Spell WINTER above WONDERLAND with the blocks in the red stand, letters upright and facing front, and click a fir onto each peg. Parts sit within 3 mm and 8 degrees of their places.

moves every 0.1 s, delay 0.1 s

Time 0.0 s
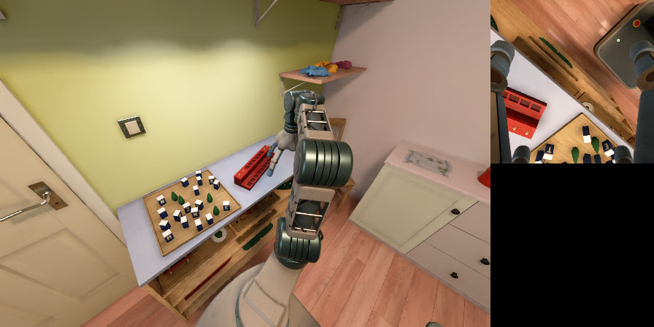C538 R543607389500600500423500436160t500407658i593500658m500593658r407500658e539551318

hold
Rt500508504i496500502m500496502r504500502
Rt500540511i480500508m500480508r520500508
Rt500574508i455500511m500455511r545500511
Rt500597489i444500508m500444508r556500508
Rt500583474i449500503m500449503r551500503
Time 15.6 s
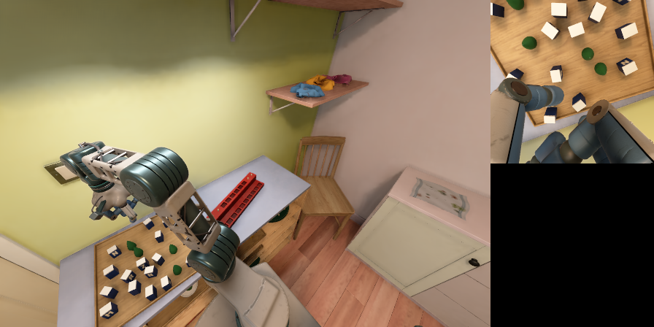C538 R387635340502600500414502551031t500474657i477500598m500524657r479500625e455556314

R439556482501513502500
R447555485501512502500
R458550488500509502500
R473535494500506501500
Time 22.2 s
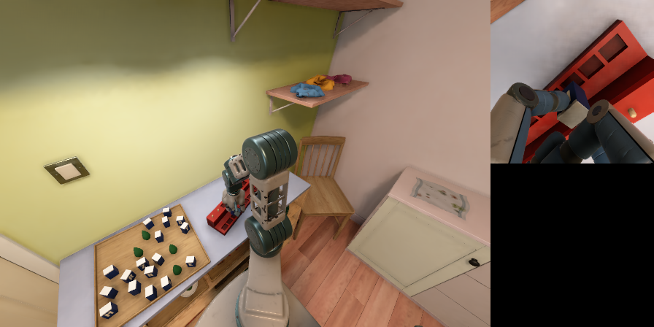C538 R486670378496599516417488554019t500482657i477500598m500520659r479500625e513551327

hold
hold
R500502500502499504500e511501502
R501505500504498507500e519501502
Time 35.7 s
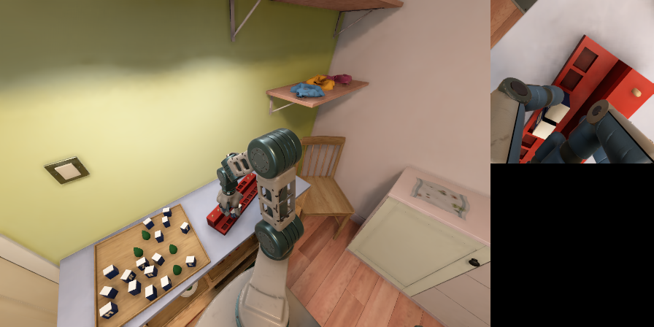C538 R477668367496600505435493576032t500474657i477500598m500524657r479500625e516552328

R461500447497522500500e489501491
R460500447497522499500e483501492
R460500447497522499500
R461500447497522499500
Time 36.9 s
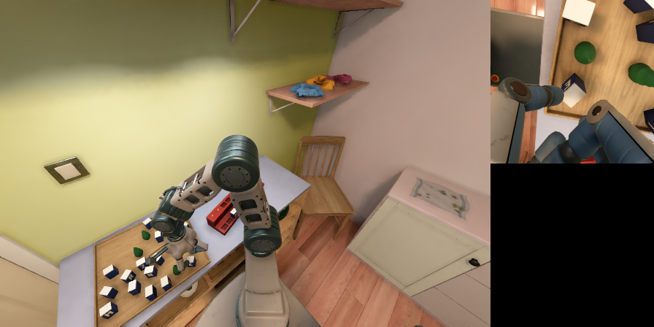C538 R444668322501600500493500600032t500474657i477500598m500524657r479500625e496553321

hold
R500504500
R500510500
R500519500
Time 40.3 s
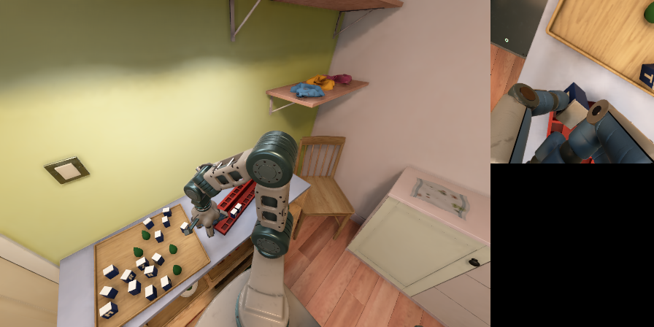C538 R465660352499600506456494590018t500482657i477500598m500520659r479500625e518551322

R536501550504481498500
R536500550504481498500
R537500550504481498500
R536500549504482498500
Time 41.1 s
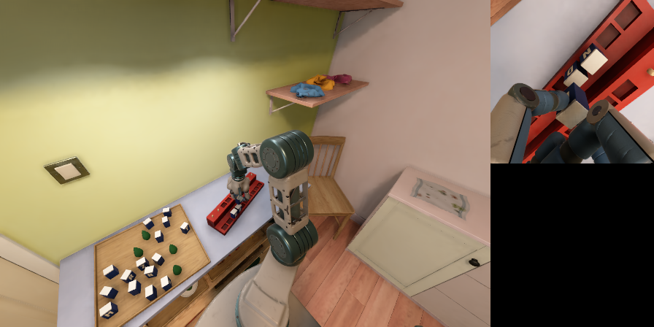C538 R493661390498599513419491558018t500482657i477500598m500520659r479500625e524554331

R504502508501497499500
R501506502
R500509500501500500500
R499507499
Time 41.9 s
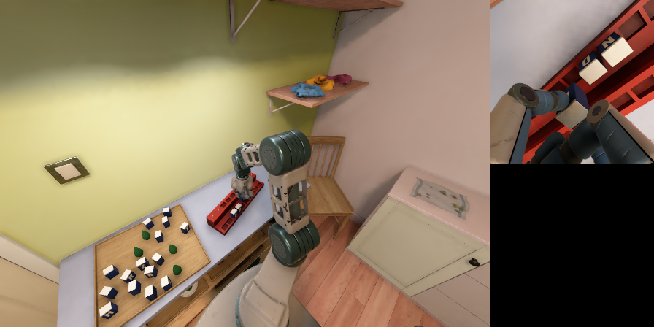C538 R496664394498599515416491553018t500482657i477500598m500520659r479500625e524555334

R501512500501501503500
R501516500501501503500
R500517500501500502500
R500516500
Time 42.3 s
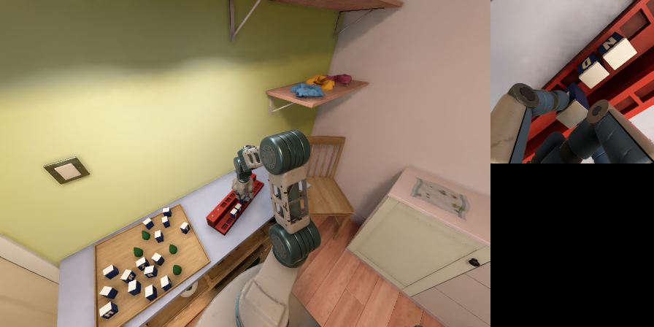C538 R496669394495599516416487554018t500482657i477500598m500520659r479500625e523557337

R501512500500500501500
R501509498
R501506496
R500505496
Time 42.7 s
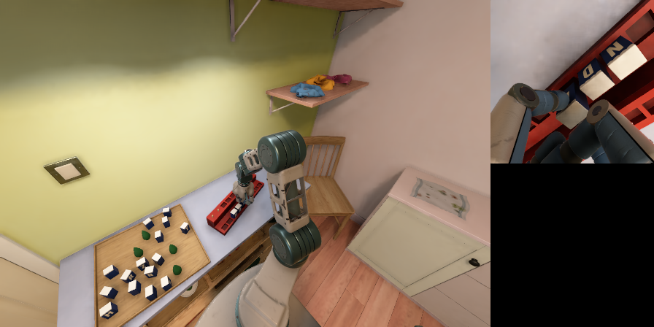C538 R496674394494599516417486553018t500482657i477500598m500520659r479500625e523558339

R500505497
R500505499499500500500
R500504500497500500500
R500504504494500500500
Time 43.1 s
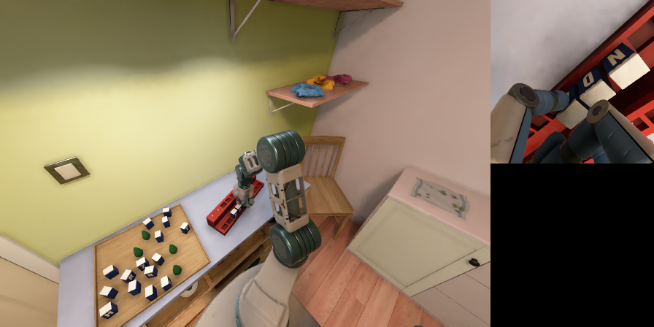C538 R496676393494599515417487554018t500482657i477500598m500520659r479500625e522558340

R500504506492500500500
R500502505494500500500
hold
hold
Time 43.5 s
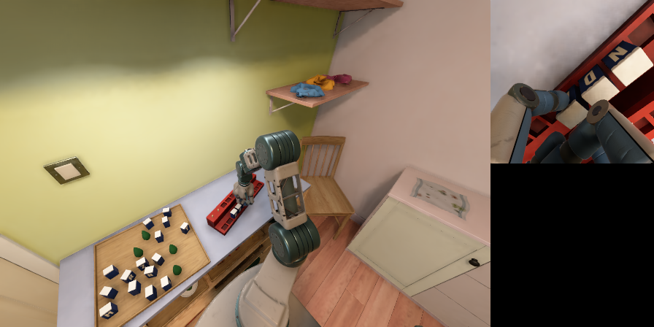C538 R496677394494600506417492554018t500482657i477500598m500520659r479500625e521560345

hold
hold
Rt500488499m500504500
Rt500491497m500506500
Rt500491497m500508500
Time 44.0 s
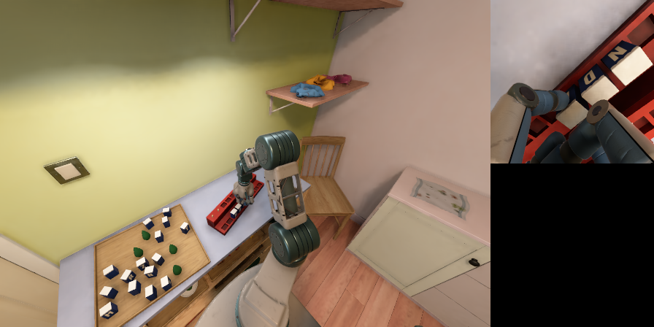C538 R496677394494600506417492555024t500477656i477500598m500520658r479500625e521560345

Rt500495500m500504500
Rt500499502m500500499
Rt500502503
hold
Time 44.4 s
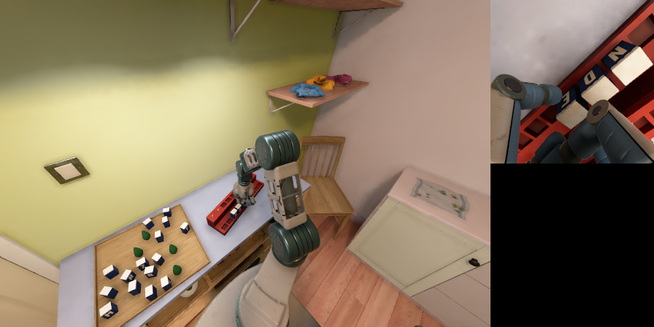C538 R496677394494600506417492555036t500471656i477500598m500526658r479500625e521560345

hold
hold
R500497500
R500492499
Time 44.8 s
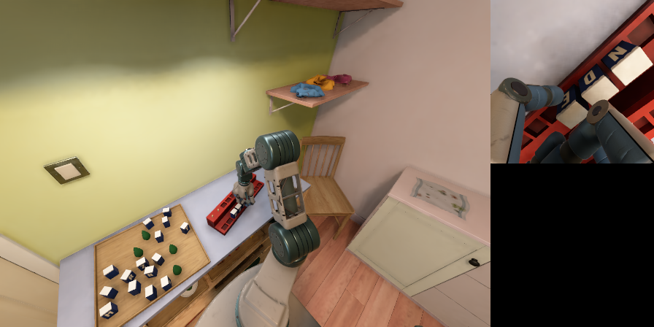C538 R496677394494600506417492555032t500473658i477500598m500525658r479500625e522560344

R498483498
R494476496
R482475487499498500500
R470480477499496499500
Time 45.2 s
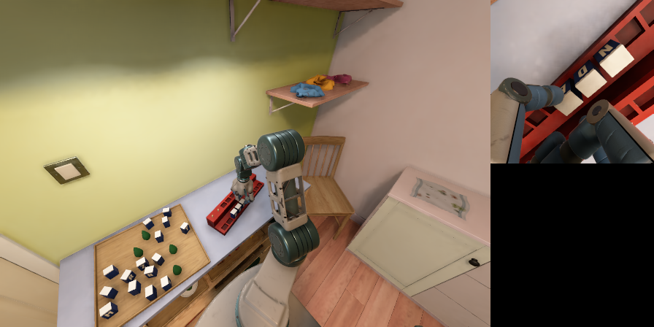C538 R493668392494600506416491554032t500474658i477500598m500525658r479500625e522557339

R458489468499495499500
R453496463499495499500
R451500462499495499500
R450500462499495499500
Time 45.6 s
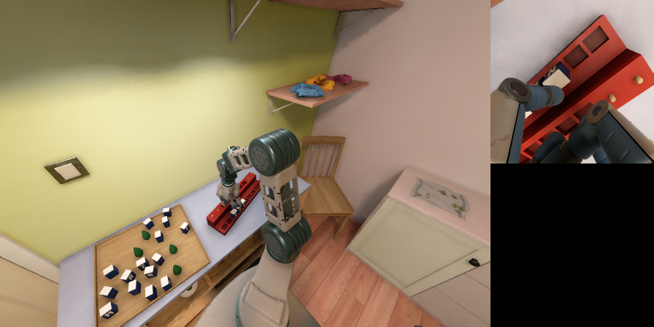C538 R474665377495600505412493548032t500474658i477500598m500525658r479500625e515554333

R450500462499494499500
R451500461499494499500e476502495
R451500461499494499500e475504495
R451500462499494500500
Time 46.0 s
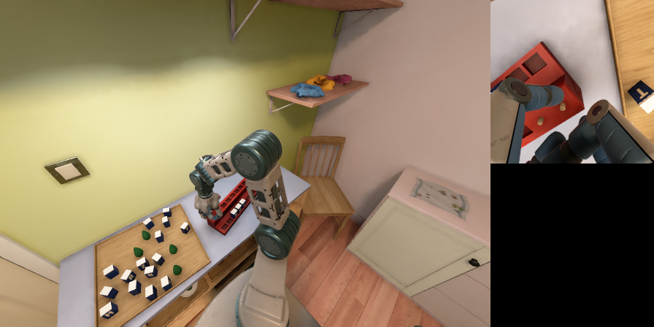C538 R453665361497600504409495540032t500474658i477500598m500525658r479500625e504555330

R450500462499494500500
R450500462499495499500
R451500462499495499500
R451500462499494500500
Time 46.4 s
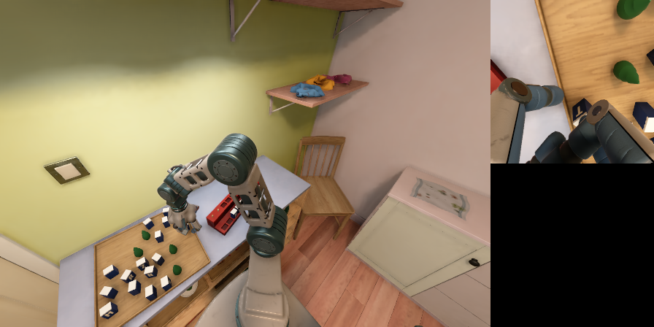C538 R432665344498600503406497533032t500474658i477500598m500525658r479500625e489557327

R451500462499494500500
R451500462499494499500
R450500462499495499500
R450500462499495500500
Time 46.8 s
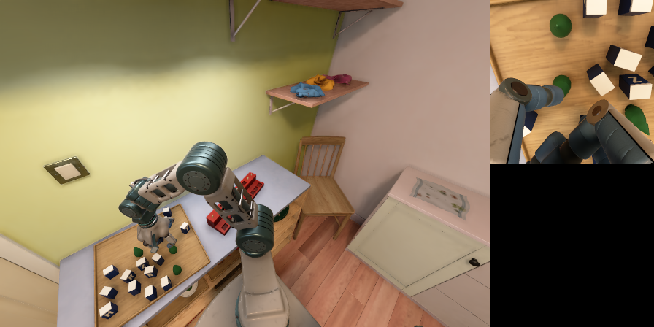C538 R414665330499600501403499526032t500474658i477500598m500525658r479500625e476559324

R452500462499494500500
R454500464499494500500
R459501469499495500500
R468502475500497500500e475515488
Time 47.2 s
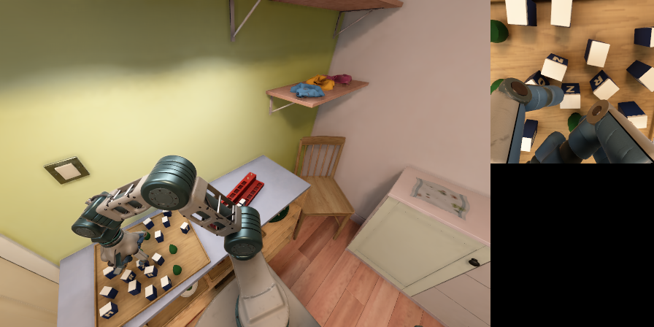C538 R392665313500600500401501517032t500474658i477500598m500525658r479500625e455566316

R481506485500498501500e484512493
R491509493
R496507498
hold
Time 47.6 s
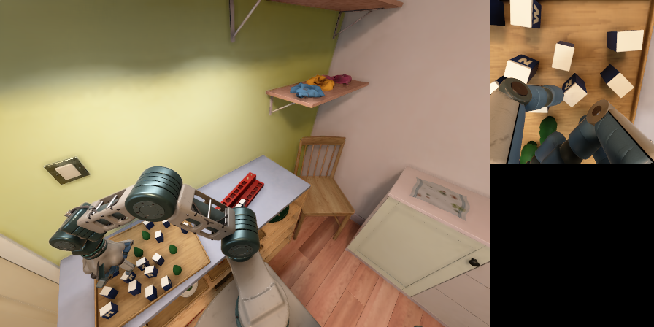C538 R386669308500600500401500515032t500474658i477500598m500525658r479500625e450570313

hold
hold
hold
R500504500
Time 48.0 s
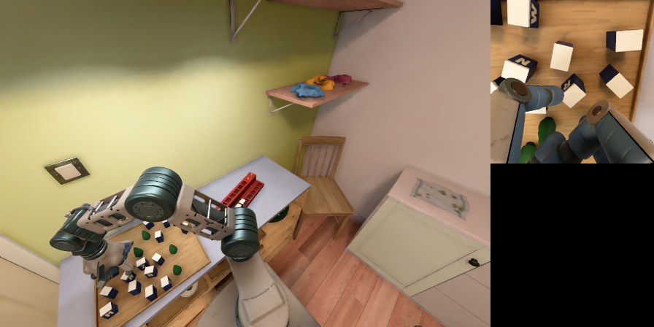C538 R386669308500600500401500515032t500474658i477500598m500525658r479500625e450570313

R500510500
R500519500500500499500
R500525500
R500522500
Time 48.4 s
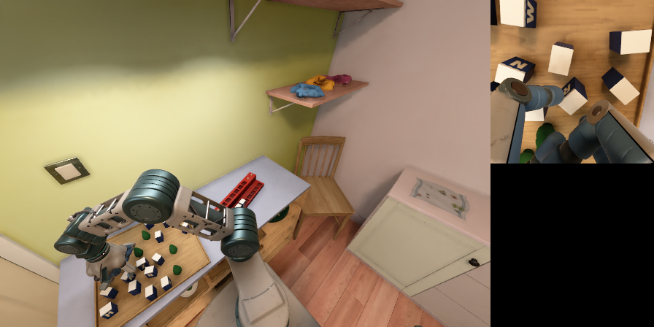C538 R386676308501600500401501515032t500474658i477500598m500525658r479500625e447572313

R501514500
R501506500
hold
hold
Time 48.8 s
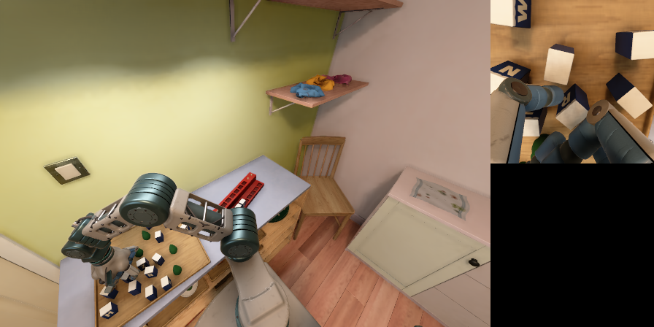C538 R386680308501600500401501515032t500474658i477500598m500525658r479500625e446574313

hold
Rt500509500m500493500
hold
Rt500507500
hold
Rt500504499m500495498
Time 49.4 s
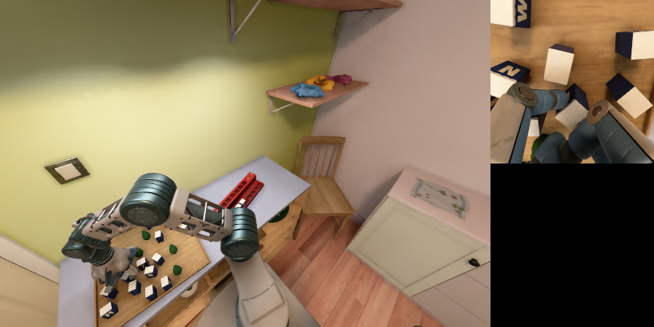C538 R386680308500600500401500515021t500480658i477500598m500520659r479500625e446574313

Rt500506498m500492497
Rt500507497m500490495
Rt500507496m500489494
Rt500508496m500488494
Rt500508496m500486493
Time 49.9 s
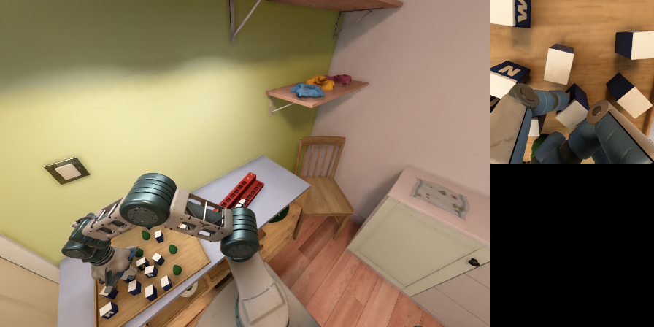C538 R386680308501600500401501515019t500482658i477500598m500520658r479500625e446574313

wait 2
R500497500
R500491500
R500481500
R501471501
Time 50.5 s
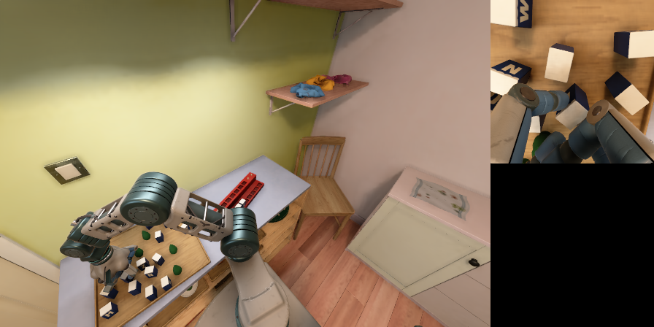C538 R386677308500600500401500515019t500482657i477500598m500520658r479500625e446573313

R504465503
R509464508500501500500
R522470519501503500500
R536478529502504500500
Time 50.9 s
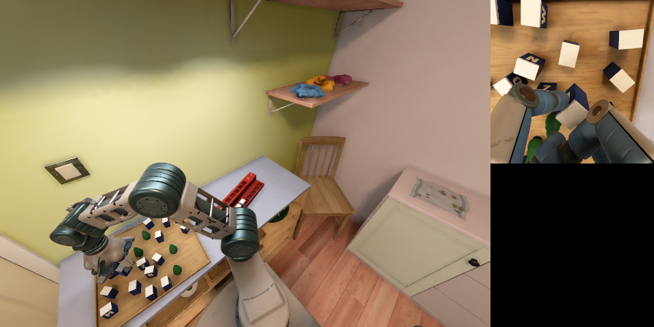C538 R391662312500600500401500517019t500482657i477500598m500520658r479500625e456565315

R545487536502504500500
R549495539501505500500
R549499540501505500500
R550500540502505500500
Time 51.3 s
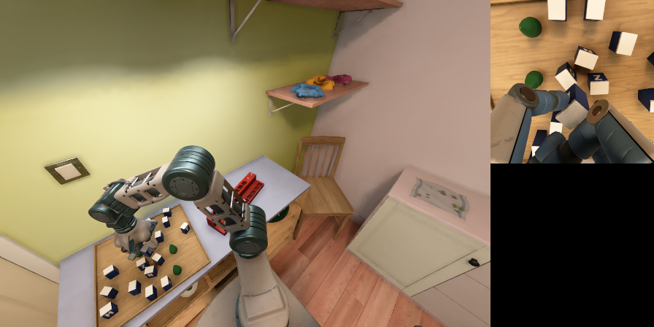C538 R411658328499600503403498524019t500482657i477500598m500520658r479500625e474558322

R550500540502505499500
R549500540502506499500
R549500540502506500500e540495508
R549500540502505500500e539497507
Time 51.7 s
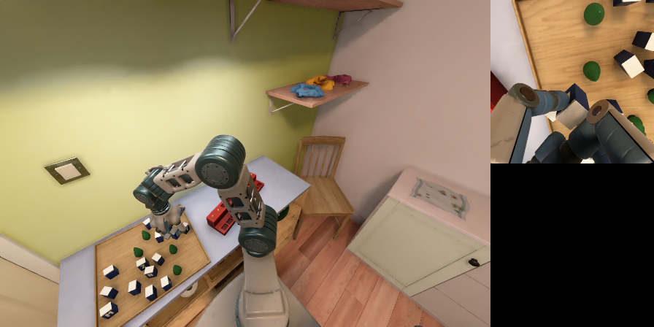C538 R432658345499600506405497532019t500482657i477500598m500520658r479500625e492555326

R550499540502505500500
R549500539502505500500
R549500539502505500500
R549500540502505501500
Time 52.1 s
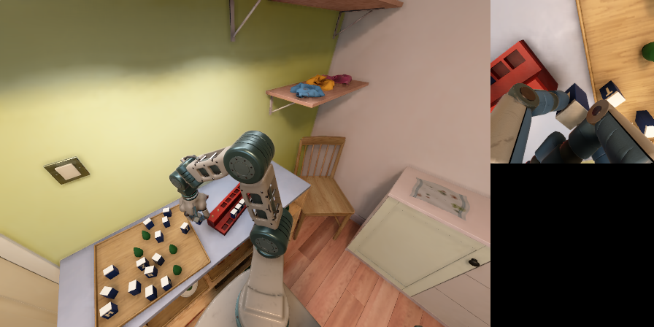C538 R453658362499600508408496538019t500482657i477500598m500520658r479500625e506553328

R549500541502505501500
R549500540502506500500
R549499540502506500500
R549499540502505501500
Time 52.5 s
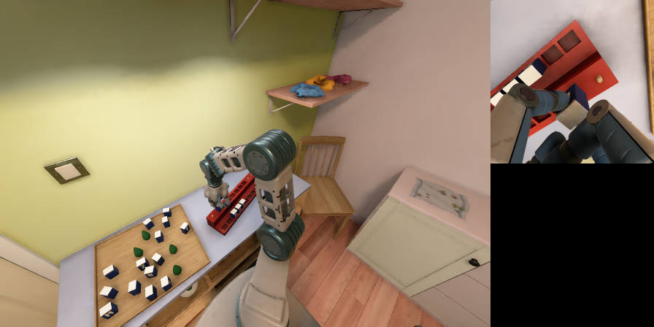C538 R471658378498599510411494544019t500482657i477500598m500520658r479500625e514553329

R550500540502505501500
R549500539502505500500
R543500535502505500500
R537501529502504500500
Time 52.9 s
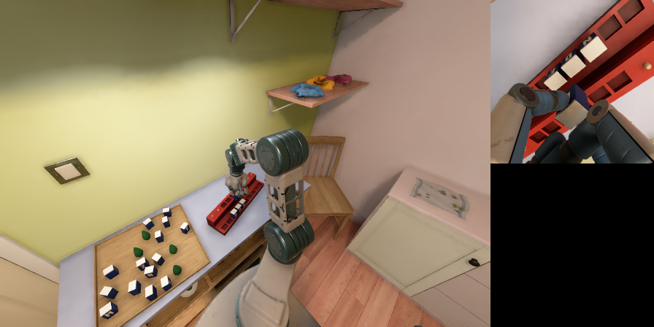C538 R492658394498599512414492551019t500482657i477500598m500520658r479500625e522554333

R526506520501503500500
R514511512e506507510
R505514506501501500500e502506508
R502513501
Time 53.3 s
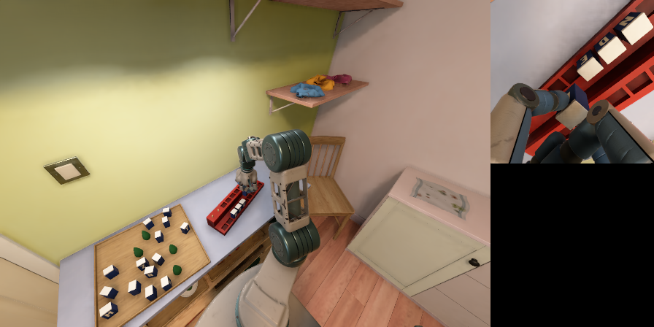C538 R502661402498599513416491554019t500482657i477500598m500520658r479500625e525556337

R500509500
hold
hold
R499499499
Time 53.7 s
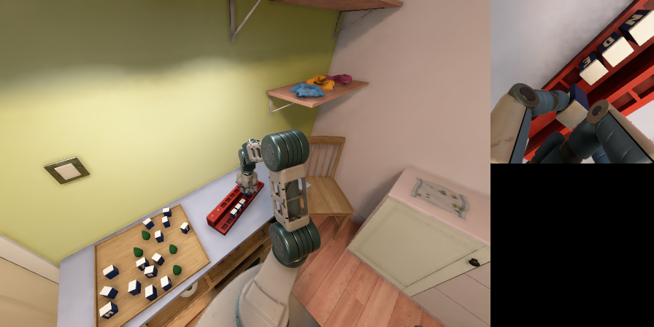C538 R502664402498599514416491554019t500482657i477500598m500520658r479500625e525557339

hold
R499503500
R500509500
R500514500
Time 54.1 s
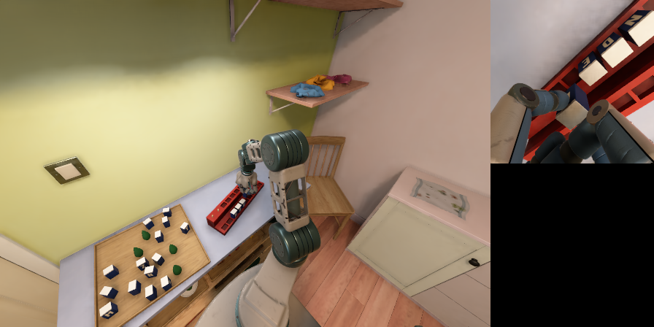C538 R501666402498599514416490554019t500482657i477500598m500520658r479500625e524558340

R500517500
R500516501
R500514500
R500510499
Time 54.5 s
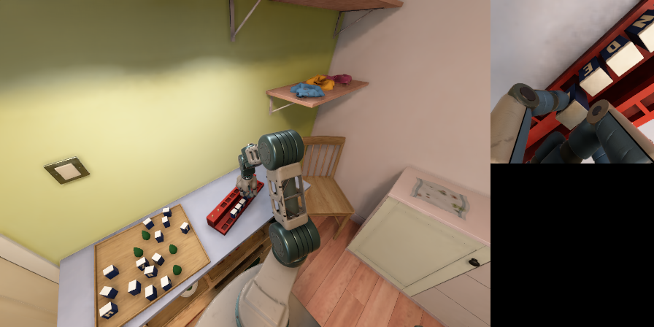C538 R501673402498599514416491554019t500482657i477500598m500520658r479500625e523560344

R501507497
R501506496
R501505496
R500505498499500500500
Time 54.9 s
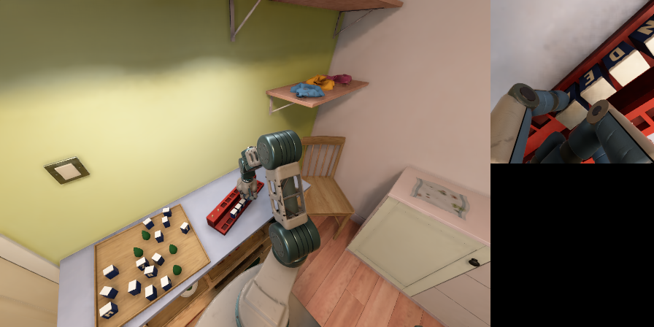C538 R502676401498599514416490554019t500482657i477500598m500520658r479500625e523560344

R500504499497500500500
R500504502495500501500
R501504505494500503500
R501503505495500503500
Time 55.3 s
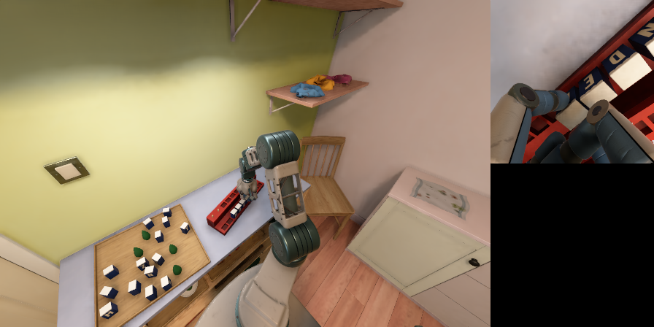C538 R502677401497600509416492554019t500482657i477500598m500520658r479500625e522561347

hold
R500500500
hold
hold
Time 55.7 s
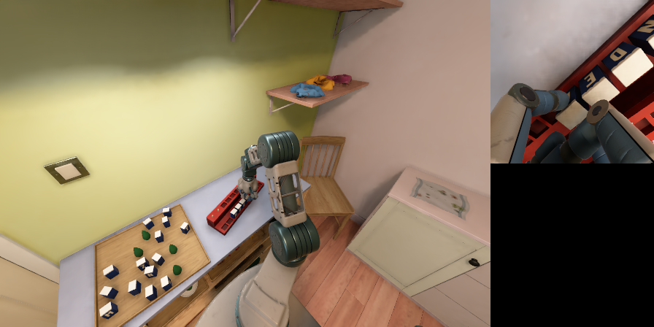C538 R502678402495600506416492554018t500482657i477500598m500520658r479500625e523563349

Rt500490500m500506500
Rt500490498m500507499
Rt500491497
R500500500499500500500t500494499
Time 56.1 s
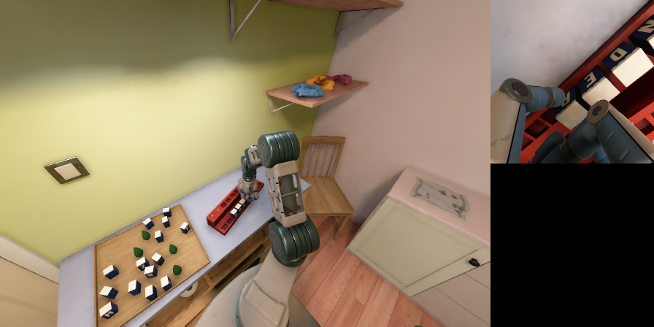C538 R502678402495600506416492554033t500473656i477500598m500525657r479500625e523563349

Rt500499501m500500501
Rt500502502
R500500500m500498500
Rt500502501
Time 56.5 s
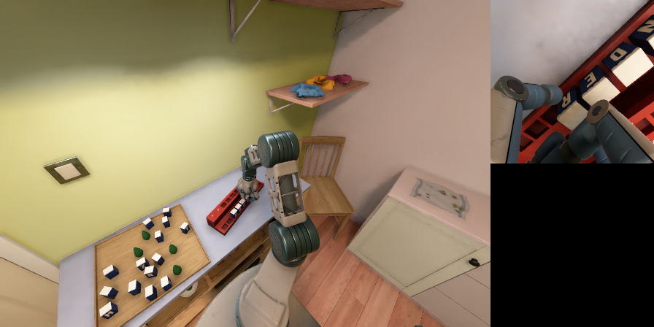C538 R502678402495600505416493555034t500472657i477500598m500525658r479500625e523563350

hold
hold
R500496500
R500491499
R497481497500499500500
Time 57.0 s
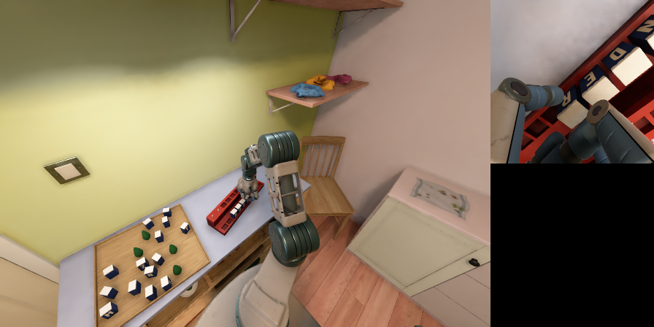C538 R502676402495600505417493555032t500473657i477500598m500524657r479500625e523562349

R492473494500497500500
R479474483500490499500
R465482471500484499500
R454491462501480498500
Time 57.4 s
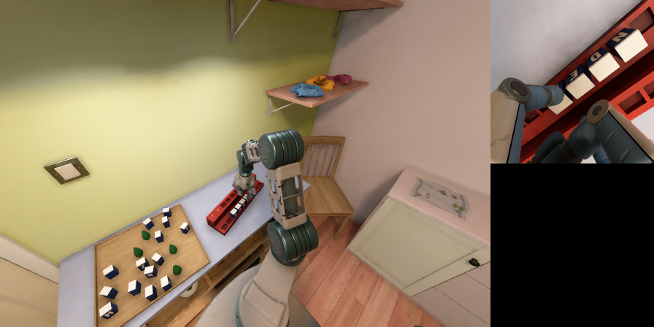C538 R496667397495600505412493546032t500474657i477500598m500524657r479500625e523559343

R451497459501478498500
R450499457500477498500
R449500457499476499500
R449500458500476499500e480500491
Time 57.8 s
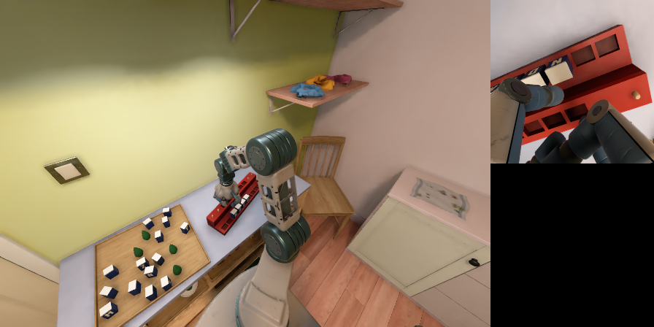C538 R472665377496600504401495511032t500474657i477500598m500524657r479500625e513555333

R449500458500477499500e478502492
R450500457500477499500
R449501457499477499500
R449500457499477499500
